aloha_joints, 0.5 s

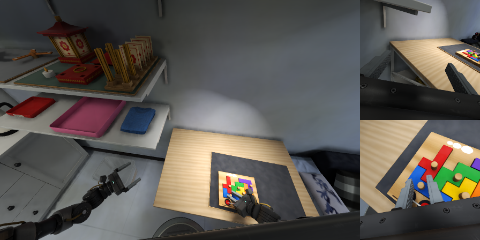R joints -24 49 -40 101 10 -12 -148, 287 -324 61, 63 32 -71, 45 -89 0, 27. L joints 15 47 -75 77 26 38 -137, 440 232 158, 58 -81 -7, -82 -58 -3, 110. Torso joints 945. Base. Camera 130 -8 882, 69 -7 -72, -10 -100 0
[0.259, 0.815, -1.312, 1.348, 0.448, 0.663, -2.384, 1.00, -0.427, 0.863, -0.697, 1.768, 0.180, -0.203, -2.584, 0.24, 0.945, 0.000, 0.000, 0.000]

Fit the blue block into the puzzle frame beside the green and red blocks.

[0.259, 0.815, -1.312, 1.348, 0.448, 0.663, -2.384, 1.00, -0.673, 0.872, -0.633, 2.098, 0.482, -0.368, -2.689, 0.73, 0.945, 0.000, 0.000, 0.000]
